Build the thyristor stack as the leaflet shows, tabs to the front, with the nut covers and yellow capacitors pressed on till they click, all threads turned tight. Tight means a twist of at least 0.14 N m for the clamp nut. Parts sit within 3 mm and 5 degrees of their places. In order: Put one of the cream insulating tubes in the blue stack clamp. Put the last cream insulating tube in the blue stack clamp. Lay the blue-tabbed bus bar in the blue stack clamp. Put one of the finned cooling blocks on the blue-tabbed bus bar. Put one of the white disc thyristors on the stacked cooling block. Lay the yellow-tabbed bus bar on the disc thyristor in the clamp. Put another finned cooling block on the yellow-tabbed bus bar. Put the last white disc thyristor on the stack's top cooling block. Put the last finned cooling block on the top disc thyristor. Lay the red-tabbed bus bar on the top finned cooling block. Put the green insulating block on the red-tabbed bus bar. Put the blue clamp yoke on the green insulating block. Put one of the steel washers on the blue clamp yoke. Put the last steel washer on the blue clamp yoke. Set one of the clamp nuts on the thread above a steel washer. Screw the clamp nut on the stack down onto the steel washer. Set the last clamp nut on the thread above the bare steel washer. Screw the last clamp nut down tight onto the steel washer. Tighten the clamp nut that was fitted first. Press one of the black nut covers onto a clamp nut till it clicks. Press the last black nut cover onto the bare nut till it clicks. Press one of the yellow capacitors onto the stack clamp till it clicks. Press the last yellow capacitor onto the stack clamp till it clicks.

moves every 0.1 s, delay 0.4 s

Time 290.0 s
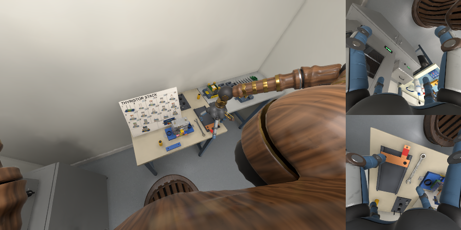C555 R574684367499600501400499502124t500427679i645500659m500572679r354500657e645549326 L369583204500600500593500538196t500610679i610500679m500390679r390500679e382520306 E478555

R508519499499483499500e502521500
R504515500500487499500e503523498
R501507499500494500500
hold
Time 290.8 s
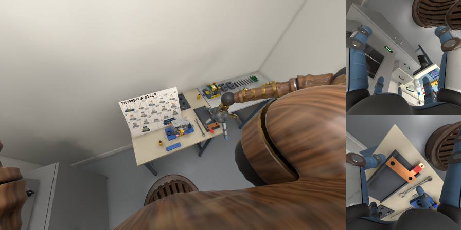C555 R582696368500600499407499463124t500428679i645500659m500572679r354500657e646556324 L369582204500600500593500538196t500610679i610500679m500390679r390500679e381519306 E478555

R499523499e502528500
R499523498e503534495
R500515498e503525494
R500506498501500499500e501513497
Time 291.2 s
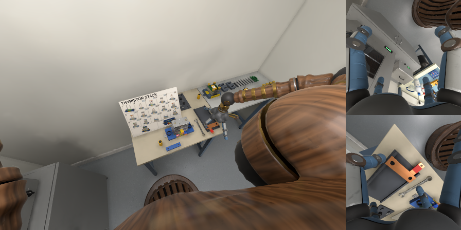C555 R582698368500600499407500463124t500428679i645500659m500572679r354500657e647558325 L370582204500600500593500538196t500610679i610500679m500390679r390500679e382519306 E478555

hold
R499499499
hold
Rt500503500m500497500
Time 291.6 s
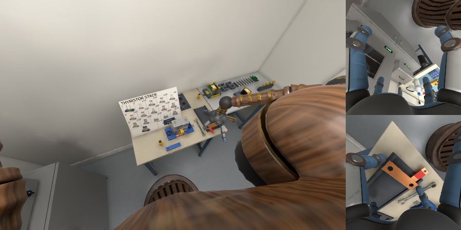C555 R581706368500600499407500463124t500428679i645500659m500572679r354500657e648569322 L369582204500600500593500538196t500610679i610500679m500390679r390500679e381519306 E478555

Rt500508500m500492500
Rt500512500m500488500
Rt500512500m500488500
Rt500502499m500496499r501500501
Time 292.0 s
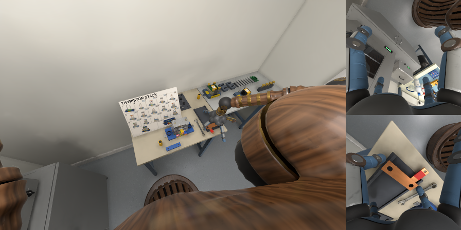C555 R581706368500600500407500463124t500428679i645500659m500572679r354500657e648569323 L369582204500600500593500538196t500610679i610500679m500390679r390500679e382519306 E478555

Rt500507498i497500502m500486497r506500505
Rt500513497i493500506m500477495r507500506
Rt500515497i491500507m500477495r508500506
R500496499t500518497i493500505m500475495r508500506
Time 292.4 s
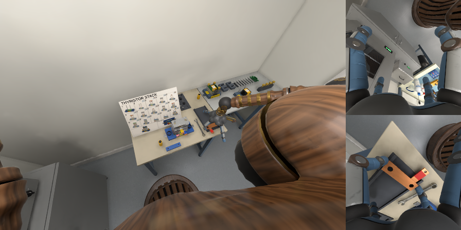C555 R581706368500600500407500463112t500435679i645500659m500566679r354500658e648569323 L369582204500600500593500538196t500610679i610500679m500390679r390500679e382519306 E478555

R499481499i494500504r508500506
R497465499t500517497r508500505
R491453498i501500499r508500505
R485448496i503500498r508500505
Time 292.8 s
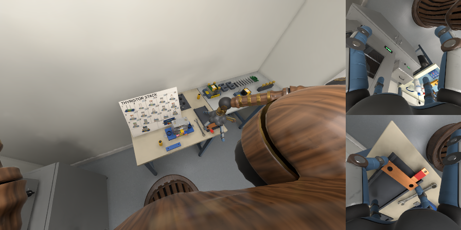C555 R581705368500600500407500463110t500435678i632500669m500565679r363500665e648569322 L369582204500600500593500538196t500610679i610500679m500390679r390500679e382519306 E478555

R477448495r508500505e495464505
R471453494r509500505e491468510
R464458494
R459463493
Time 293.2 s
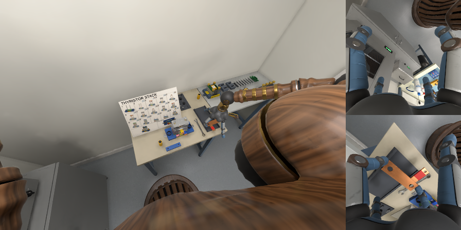C555 R578687368501600500407501463110t500436679i625500674m500565679r373500671e648556321 L369582204500600500593500538196t500610679i610500679m500390679r390500679e381519306 E478555

R455468492i503500498r504500501
R452472492e478490529
R450476491e473493533
R449479490e470496535
